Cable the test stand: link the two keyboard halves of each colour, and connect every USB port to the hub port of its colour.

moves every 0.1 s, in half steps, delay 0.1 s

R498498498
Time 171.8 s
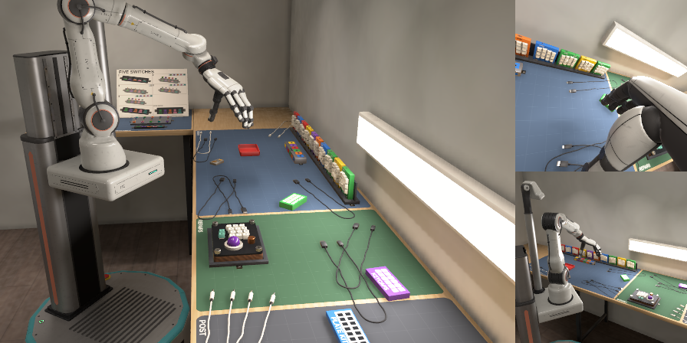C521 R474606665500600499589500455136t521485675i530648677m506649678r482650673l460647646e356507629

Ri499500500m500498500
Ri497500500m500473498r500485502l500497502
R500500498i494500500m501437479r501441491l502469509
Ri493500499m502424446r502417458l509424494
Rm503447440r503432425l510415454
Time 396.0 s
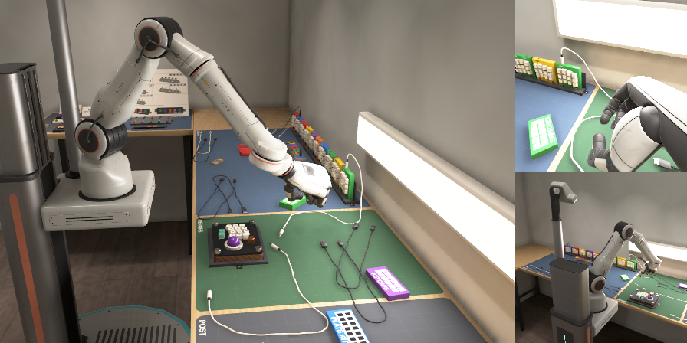C521 R537647574497587549598494517008t524546655i525589657m509562605r486557594l469555584e434525557

R497492492497466494500
R497492494497464494500
R497494494497464494500
R497496494497466494500
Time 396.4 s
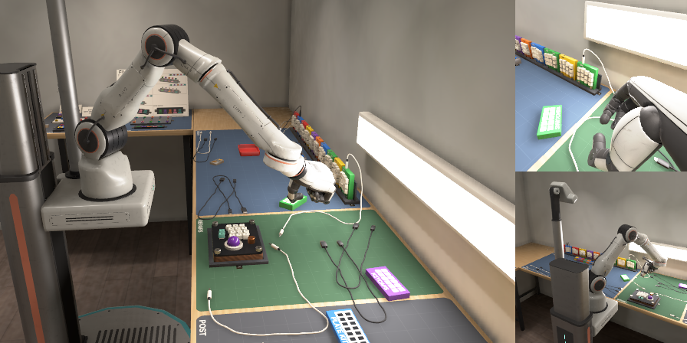C521 R536646572488589545590490543008t524546655i525589657m509562605r486557594l469555584e439529554

R497496492497466494500
R495496493497466494500
R495496495498466496500
R497496494498464496500
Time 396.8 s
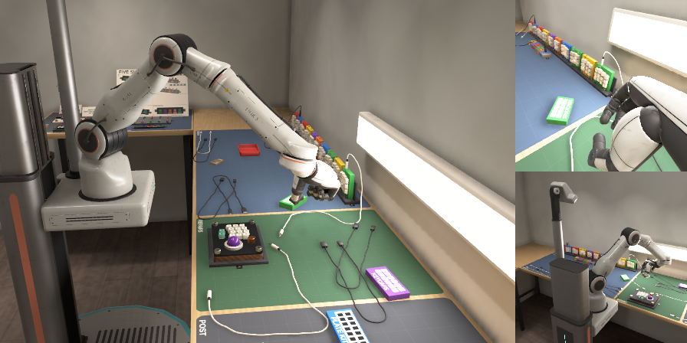C521 R535645570481590538575488565008t524546655i525589657m509562605r486557594l469555584e444535551

R497498494495464495500
R495498495495466495500
R495498495497466494500
R497498494497464494500
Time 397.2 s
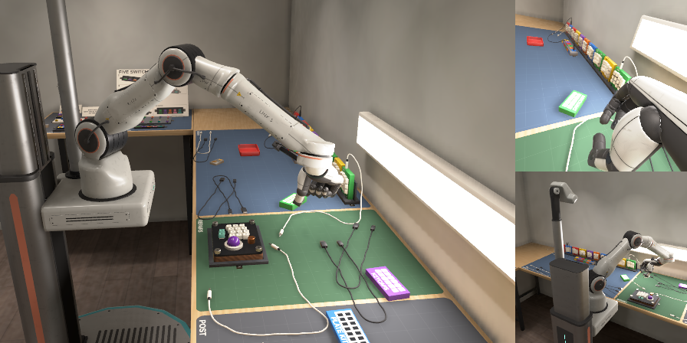C521 R534645568476593529555488583008t524546655i525589657m509562605r486557594l469555584e449541550

R495500495498464496500
R495500495498466496500
R495500495495466495500
R496500496495464495500
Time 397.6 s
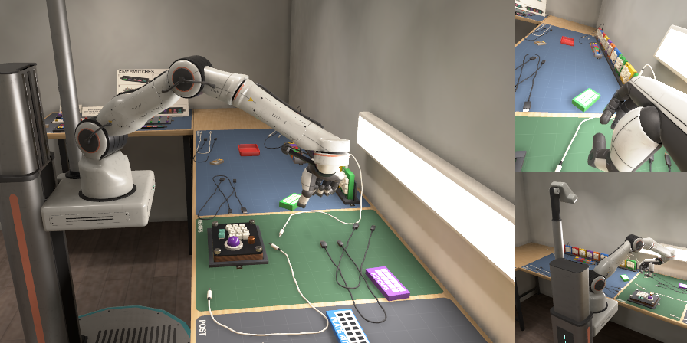C521 R534646566473594520530489595008t524546655i525589657m509562605r486557594l469555584e455549550

R496502496498464496500
R495504495498464496500
R495502495495466495500
R495502495495466495500
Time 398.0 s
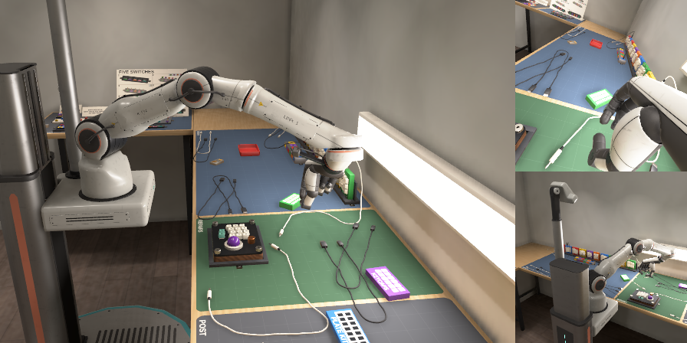C521 R533646564473596510502491600008t524546655i525589657m509562605r486557594l469555584e460556552

R493502495495466495500
R493506495496466496500
R496504496496464496500
R493508495495464495500
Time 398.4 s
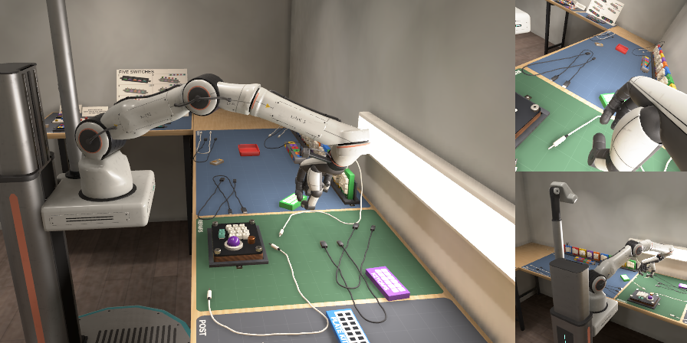C521 R533647562476597500476494597008t524546655i525589657m509562605r486557594l469555584e463561555

R493508495495466495500
R493510495496464496500
R493514495496466496500
R494524497498476496500
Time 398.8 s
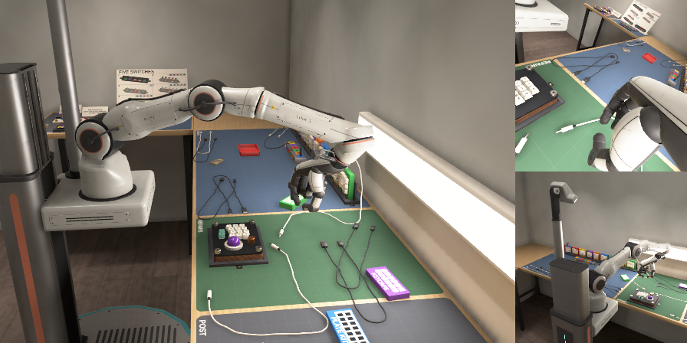C521 R532650560481598491450498587008t524546655i525589657m509562605r486557594l469555584e465566558

R494530497498486498500
R496520496
hold
hold
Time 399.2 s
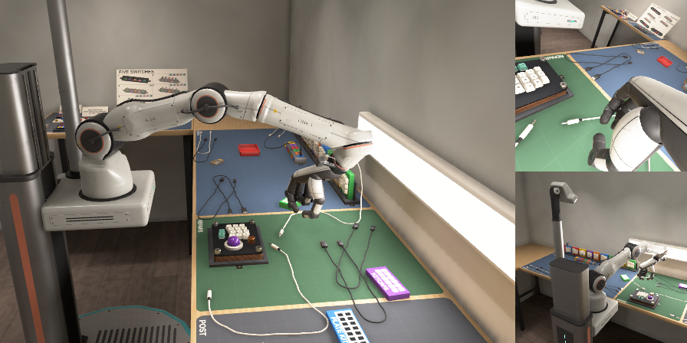C521 R532655560483598488443500582008t524546655i525589657m509562605r486557594l469555584e467568560

R498498500
R494500499500498498500t500498500i499501500
R473510493500488498500
R452518490500480500500i500501500
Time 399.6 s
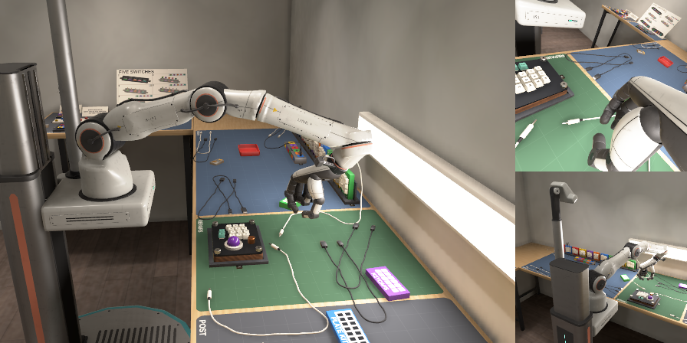C521 R531655559484598488441500581009t524545655i525589657m509562605r486557594l469555584e466567560

R444526486500476500500
R446530486500474500500
R459532491500474500500
R473532495500476500500
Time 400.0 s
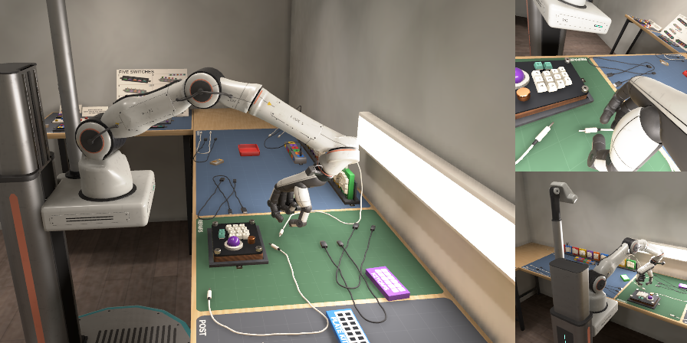C521 R520662556486598485427500568011t524544655i525590657m509562606r486557594l469555584e463558562

R486528498500486500500
R494522499
R498514500
R500508500
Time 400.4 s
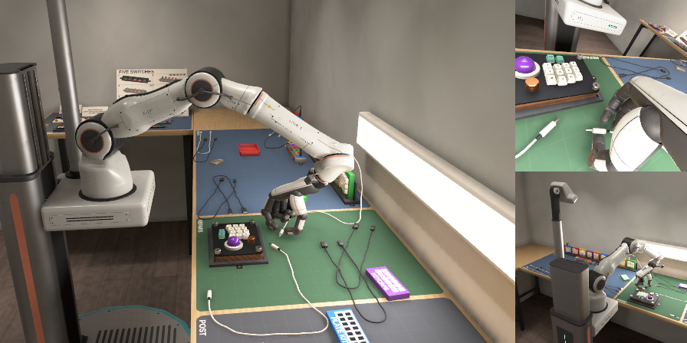C521 R517668556488598484421500562011t524544655i525590657m509562606r486557594l469555584e463558563

R500502500
R498502500t500499500
hold
Ri499501500
Rt500502500i500497500
Rt500505500i500495500
hold
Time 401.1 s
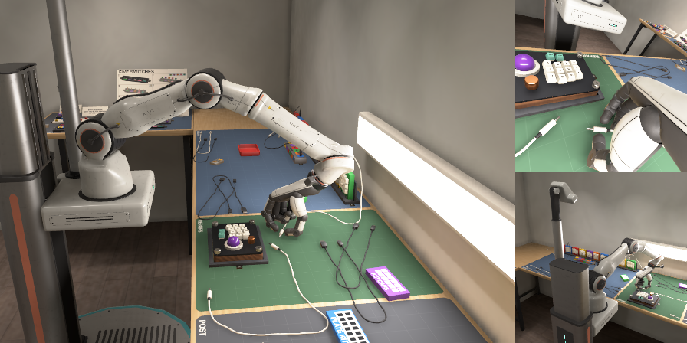C521 R517669556488598484421500562009t524545654i525588656m509562606r486557594l469555584e463559563

Ri501495500
Rt500502500i501495500
hold
Rt500502500i500496500
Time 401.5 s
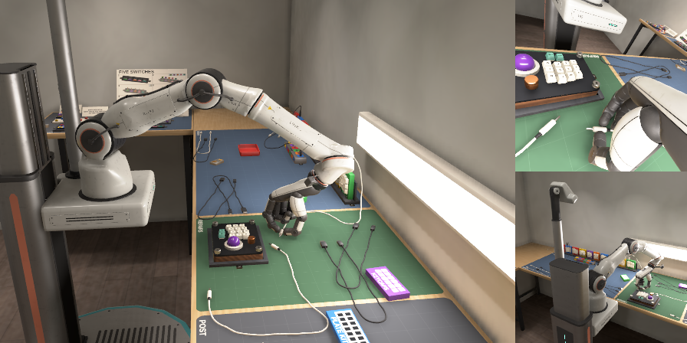C521 R518669556488598484421500562001t524549654i526582656m509562606r486557594l469555584e463559563

Rt500503501i500496501
Ri500496501
Rt500504500i500495500
Rt500500499i500499499
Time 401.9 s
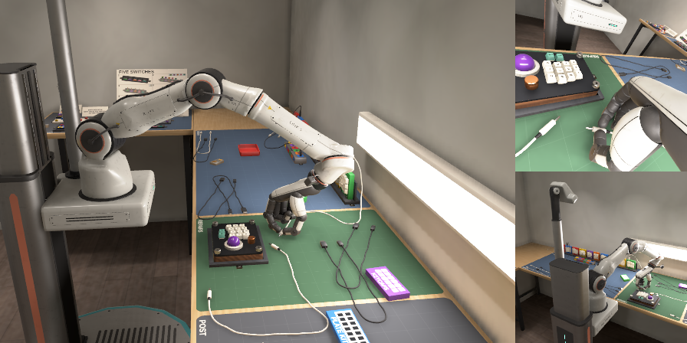C521 R518668556488598484421500562000t525552655i526578657m509562605r486557594l469555584e463559563

Rt500502499i500497498m500500498r500500498l501500499
Rt500505498i501495497m500499495r500500496l501501496
Rt500506498i501494497r500500496
Rm500500495r500500496l501501496
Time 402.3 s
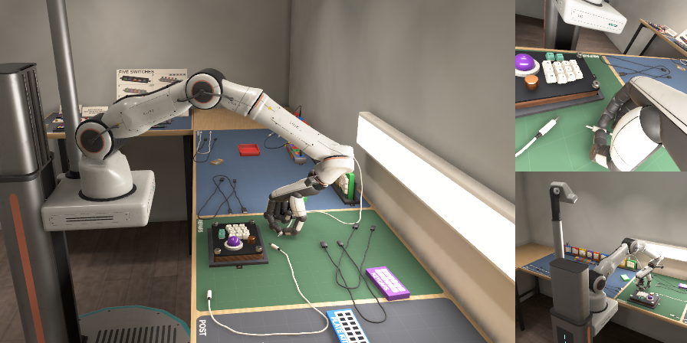C521 R518669556488598484421500562000t525553654i526577656m509561602r486557591l470556581e463559563

Rt501506498m500500495r500500496l501501497
Rr500501496l501501497
Rm500500496r500501496l500501497
Ri501494498m500500496r500501496l500501497
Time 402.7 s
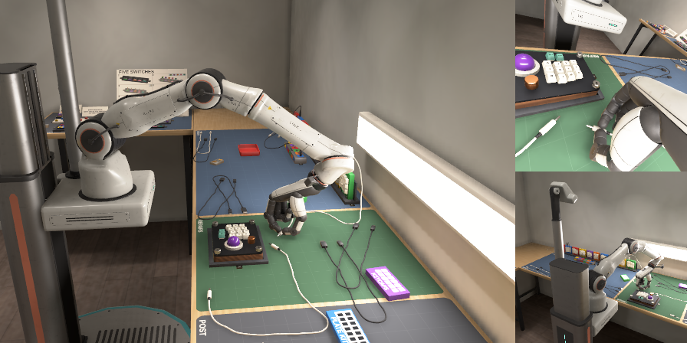C521 R518669556488598484421500562000t525553654i526577656m509561597r486557586l470557577e463559563

R498498500t501509496i502492496m500500496r499501496l500501497
R498492500t502518491i503483490m500502498r499502498
R498486500t503525486i505477485m500502498r499502499
R498476500t502520489i503480488m500501497r500502498l500501498
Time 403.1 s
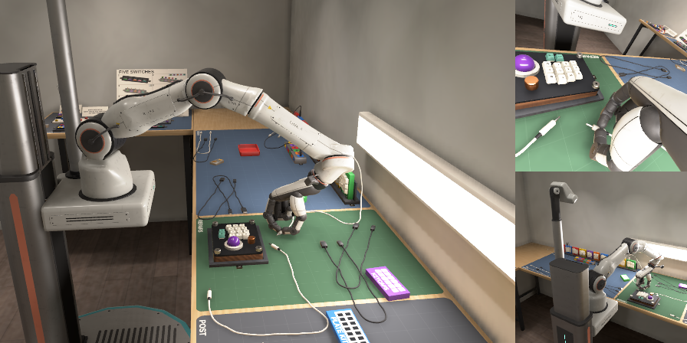C521 R518668556488598484421500562000t525554654i528576656m509562592r486559582l469559574e463558563

R498470500t503517492i502483490m500501496r500501497l500501497
R499464508t503513494i502486492r500501497
R500460518502500498500m500501499r499502498l500500499
R508454537507504489500
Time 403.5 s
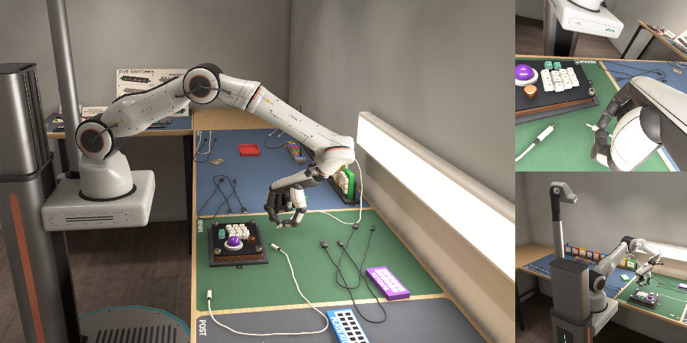C521 R518661557488598484421501562000t524554654i526577657m509564588r486560579l469560571e462555563

R515452555512510478500t503515492i503485490r500501500l500500501
R520454566515514474500
R525458572519514472500t503517491i502483489
R527462575521514469500t503520489i497482488
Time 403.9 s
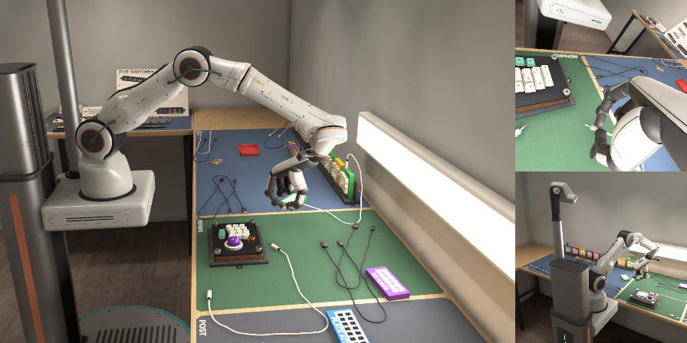C521 R523652570503600493427507568000t524554654i534575656m509564588r486562579l468560572e455544566

R529466577519514470500t505523487i498480487l501500500
R530468579519514470500t507525485i501476484
R530470579519512470500t508528483i505473480
R530472579521512469500t508529482i506472479
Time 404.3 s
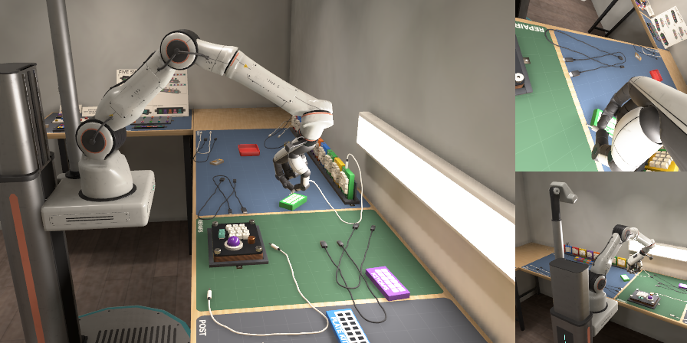C521 R531644588526597504437514576000t522555654i526577658m509564588r486562579l469560572e446533569

R532472581521514469500
R532474581520514467500t509529482
R531476579518512468500
R532476581518514468500
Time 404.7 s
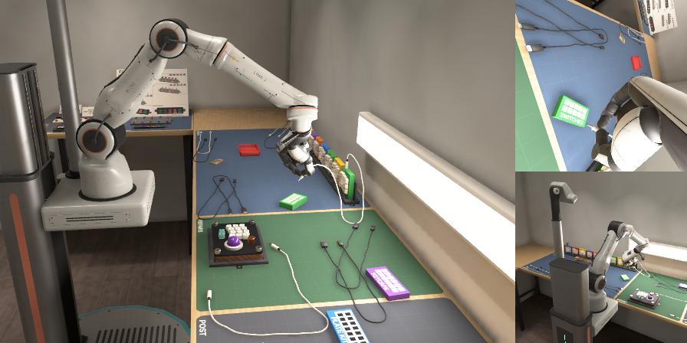C521 R539639606548587513448516584000t522555654i527577658m509564588r486562579l469560572e439526573

R534478581521514469500
R534478581521512469500
R534480583520512467500
R534480585518512468500
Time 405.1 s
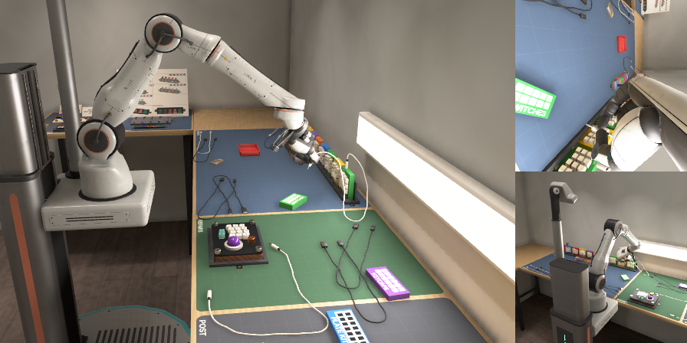C521 R548633624567572517461515591000t522555654i527577658m509564588r486562579l469560572e434523578

R536484582518514468500
R536486580520514467500
R536486580520512467500
R537488576518512468500
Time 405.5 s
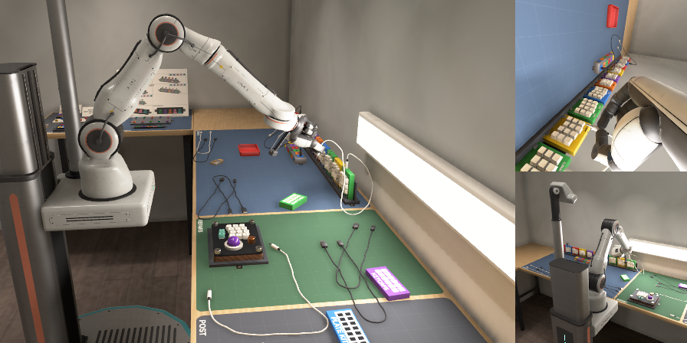C521 R557629642583553518474510596000t522555654i527577658m509564588r486562579l469560572e434523584

R537492576516512468500
R539496576518512468500
R541500578518512468500
R540508564513510474500
